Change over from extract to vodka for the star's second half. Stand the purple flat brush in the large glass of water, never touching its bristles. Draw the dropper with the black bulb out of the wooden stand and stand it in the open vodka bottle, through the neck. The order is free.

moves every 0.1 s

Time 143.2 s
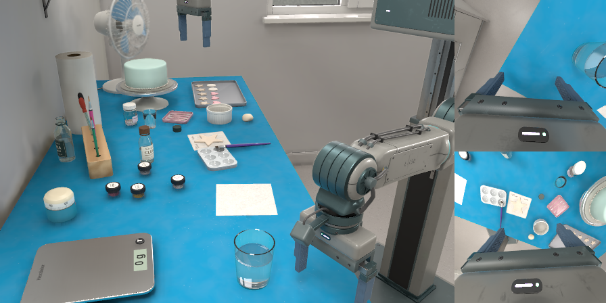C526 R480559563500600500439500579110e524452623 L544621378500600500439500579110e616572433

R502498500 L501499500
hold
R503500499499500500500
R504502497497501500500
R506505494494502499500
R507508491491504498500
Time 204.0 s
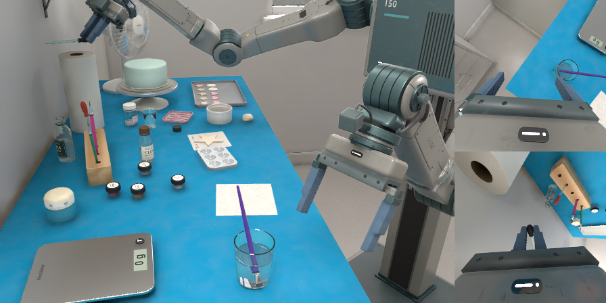C526 R404553549444571457581538456014e505568591 L541590376462588471439500579110e614604432

R501494499523471518500
R502497500529464523500
R502498500533459525500
R502498500535456527500
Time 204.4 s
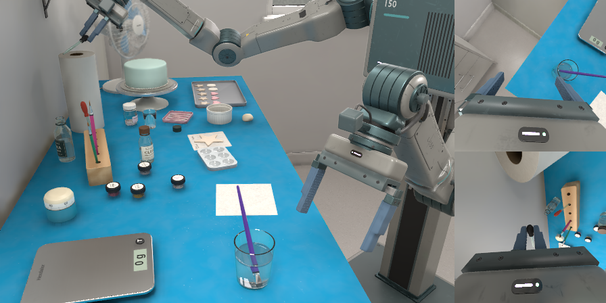C526 R403553549443571457579561495014e505567591 L541590376462588471439500579110e614604432

R502498500536455528500
R502498499536454528500
R502498500536455528500
R502498500535456527500
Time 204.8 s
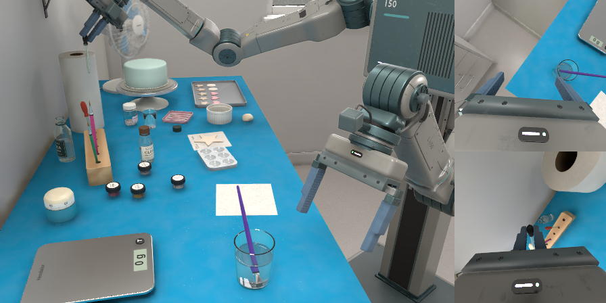C526 R403553549443570457547570553014e505568591 L541590376462588471439500579110e614604432

R502498500532460525500
R502498499528465521500
R500498498521475516500
R497498495514484512500
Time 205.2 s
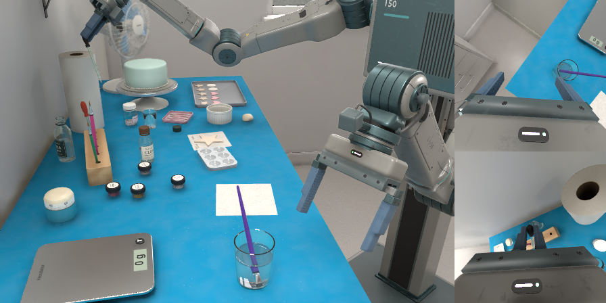C526 R403553548443570457501553585014e505568591 L541590376462588471439500579110e614604432

R492498490511489510500
R487498485510490511500
R483498480511489513500
R480498477513488515500
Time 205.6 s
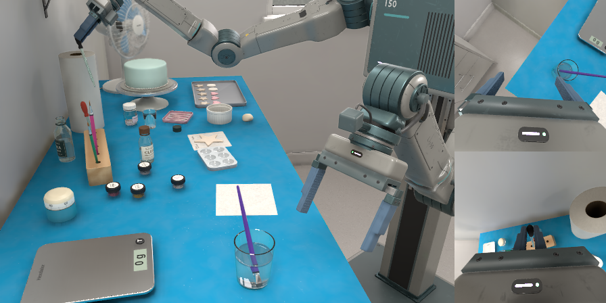C526 R400553545441569458488544589014e504567586 L541590376462588471439500579110e614604432

R479498474514488516500
R479498473514488517500
R481499469514487517500
R484500463514487517500
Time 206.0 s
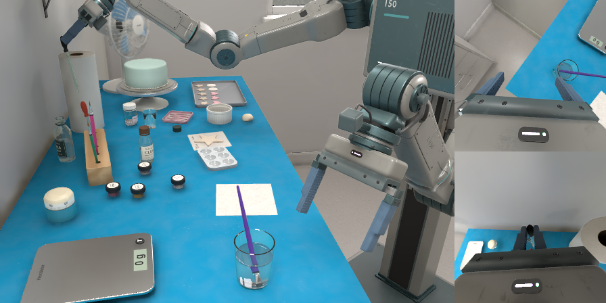C526 R392553535434563460467524591014e503566577 L541590376462588471439500579110e614604432

R489502456514487517500
R494506450513488516500
R499510453510490513500
R501516461508492510500
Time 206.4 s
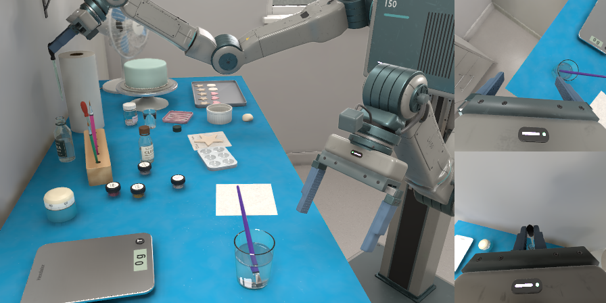C526 R389556521429558459453505588014e504567567 L541590376462588471439500579110e614604432

R502519476
R502519487503498504500
R502513495501499502500
R502506498
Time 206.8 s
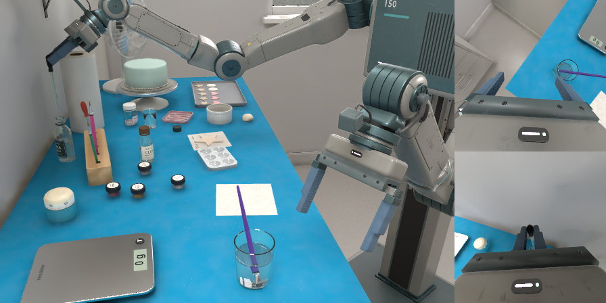C526 R389562516428556459450500587014e505571564 L541590376462588471439500579110e614604432

hold
hold
hold
hold
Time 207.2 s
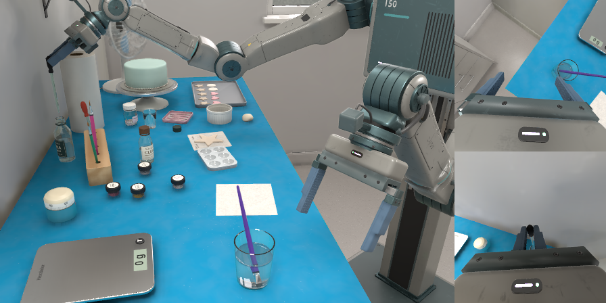C526 R389562516428556459450500587014e506572564 L541590376462588471439500579110e614604432

R502503501499501499500
R503508500
R503518500499501499500
R503525500499501499500
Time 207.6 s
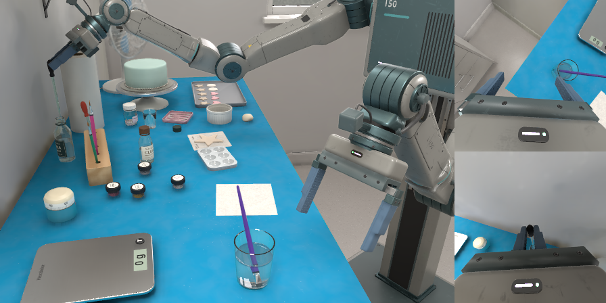C526 R389566516429557459451502587014e506573565 L541590376462588471439500579110e614604432

R502531500
R502535500
R501536500
R502537500
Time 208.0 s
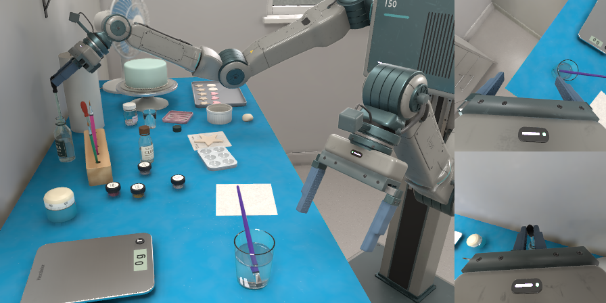C526 R389577516429557459451502587014e508578566 L541590376462588471439500579110e614604432

R502536500
R502536500
R502533500
R502529500
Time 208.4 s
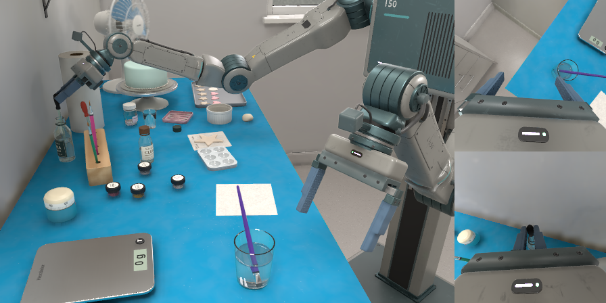C526 R389589516429557459451502587014e511583567 L541590376462588471439500579110e614604432

R502523500
R502518500
R502513499
R502508499
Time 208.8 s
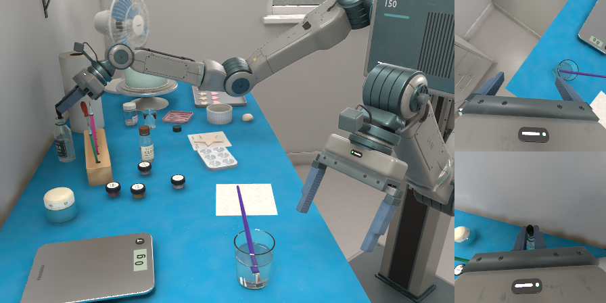C526 R389595516429557459451502587014e512585568 L541590376462588471439500579110e614604432

hold
hold
R502499500
hold
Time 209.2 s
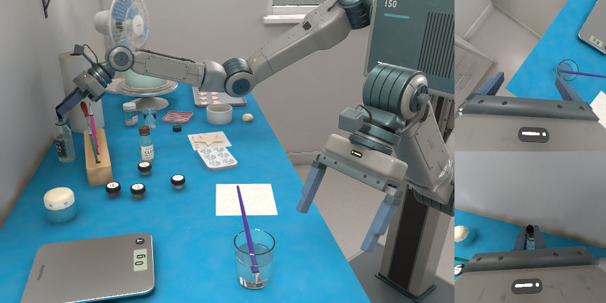C526 R389596516429557459451502587014e512586567 L541590376462588471439500579110e614604432

hold
hold
R501497500500500500516
hold
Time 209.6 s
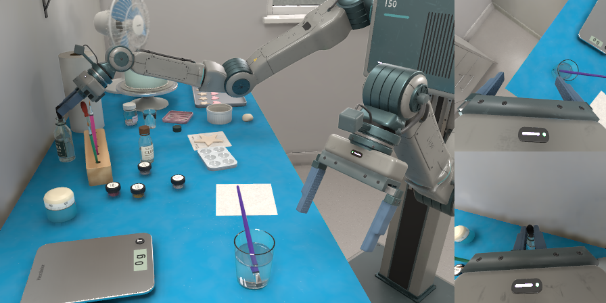C526 R389596516429557459451502587014e512586568 L541590376462588471439500579110e614604432

hold
R502498500
R503497500500500501515
R505493502
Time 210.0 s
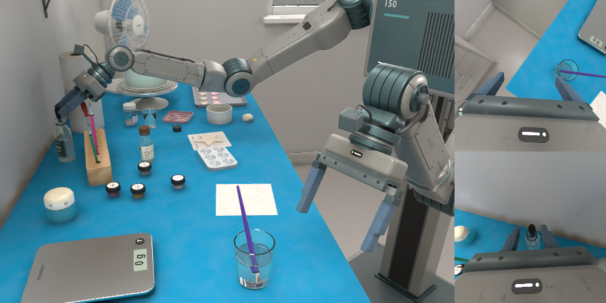C526 R389596516429557459451502587045e512586567 L541590376462588471439500579110e614604432

R509488504
R515479508
R522470512
R527462515
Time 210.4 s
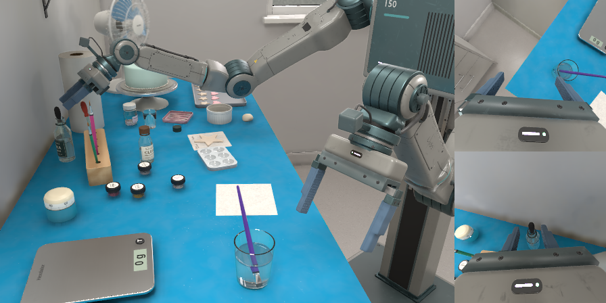C526 R393591518428556459451502587045e513588571 L541590376462588471439500579110e614604432

R531457517
R533455518
R533454518
R531456517
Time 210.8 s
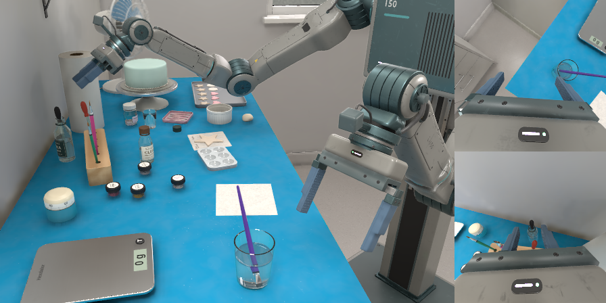C526 R403576524428556459452502587045e514589580 L541590376462588471439500579110e614604432

R529459516
R524466513
R519474510
hold
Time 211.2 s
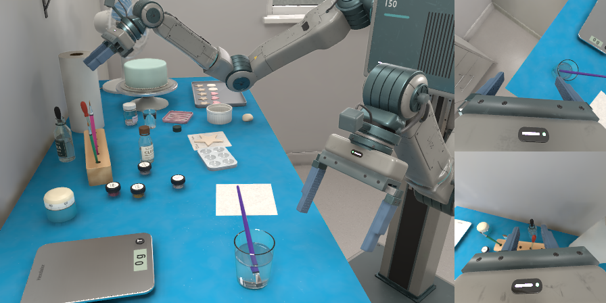C526 R410567528428556459452502587045e514588587 L541590376462588471439500579110e614604432

R507491502
hold
R502497500
hold
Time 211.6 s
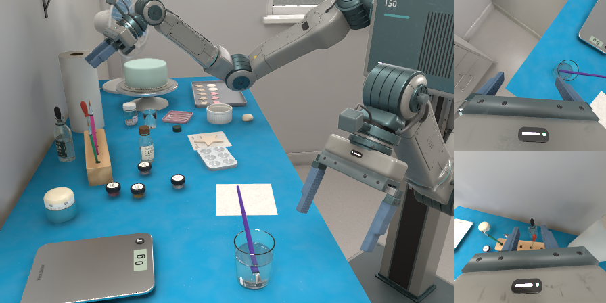C526 R411566528428556459451502587045e514587588 L541590376462588471439500579110e614604432

hold
hold
hold
hold
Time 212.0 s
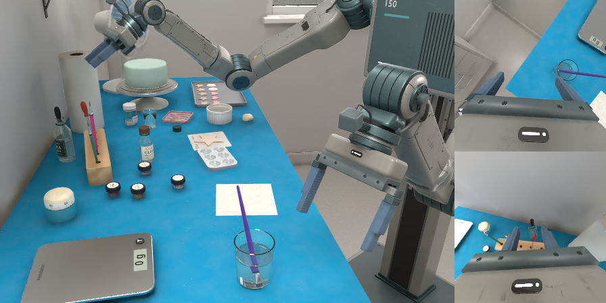C526 R411566528428556459451502587045e514587588 L541590376462588471439500579110e614604432

hold
hold
hold
hold
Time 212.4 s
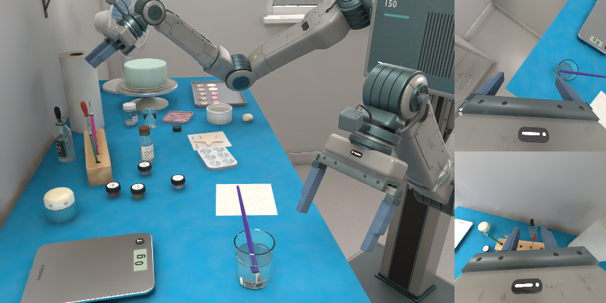C526 R411566528428556459451502587045e514587588 L541590376462588471439500579110e614604432

hold
hold
hold
hold
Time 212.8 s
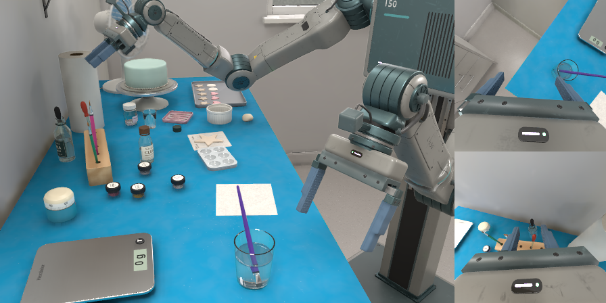C526 R411566528428556459451502587045e514587588 L541590376462588471439500579110e614604432

done
